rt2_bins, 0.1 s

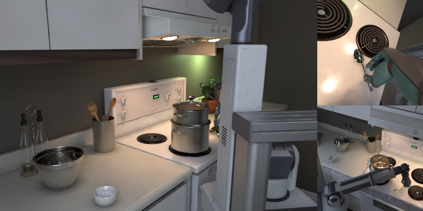R 709 -37 73, -24 39 -89, 52 -72 -46, 17, tips 15 31 122, 23 63 123, 6 63 123, -8 31 79, -18 32 71. Camera -775 485 538, 97 -11 -22, -11 -99 0

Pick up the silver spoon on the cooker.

0 129 128 126 125 128 106 208 128 128 128 128 128 128 128 128 128 128 128 128 128 128 128
